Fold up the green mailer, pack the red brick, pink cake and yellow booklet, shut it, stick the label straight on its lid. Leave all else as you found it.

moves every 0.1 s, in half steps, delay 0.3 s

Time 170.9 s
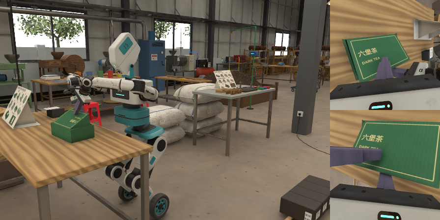C512 R362612701523595479430531564000e320551786 L353598689454583531441445560000e459550665

R468464577493500498500 L505528506
R445470562490498501500 L505536506
R425476545490498504500e483506581 L505542506
R412478535488498505500e489508576 L503538503
R405480531487500507500 L501532501
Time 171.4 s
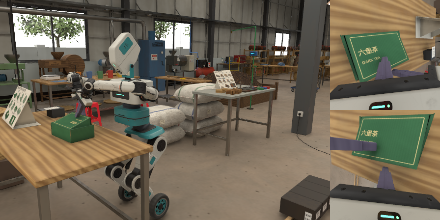C512 R359606713524594475431534563000e315550800 L355603691454583531441445560000e460552664

R404480529487500507500 L500524500
R404480529487500507500 L500514500
R405482531487500507500 Le499494501
R405480531487500507500
R411482528490500507500
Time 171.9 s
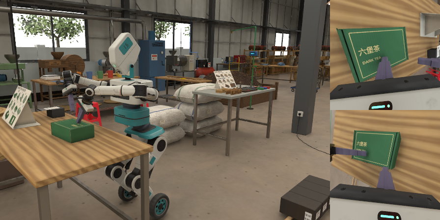C512 R335600723520591464428539558000e312554821 L356613692454583531441445560000e461556663

R447490516493500504500
R483496505
R499500499
R500500497501500501500
hold
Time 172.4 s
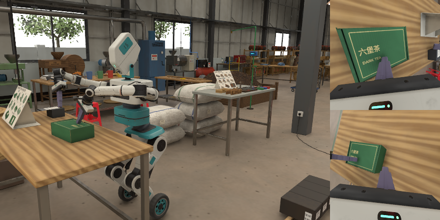C512 R312595731516587454426541553000e312558833 L356613692454583531441445560000e461555663

L500500500
R500494500e503488503 L500494500e499494501
R500482500e503476503 L500482500e499482501
R501468501e500470500 L500468500e500470500
R501458501e499462499 L500458500e500462500
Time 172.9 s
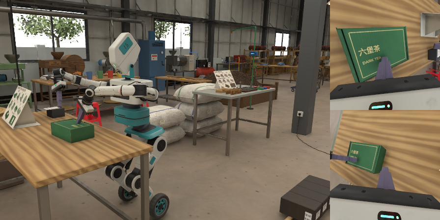C512 R312595731515587454426541553000e312558833 L356613692454583531441445560000e461555663

R500454500e499458499 L500452500e500458500
R500454500e500456500 L500452500e500456500
R500456500e500456500 L500456500e500456500
R500458500e500458500 L500458500e500456500
R500458500e500458500 L500456500e499456501
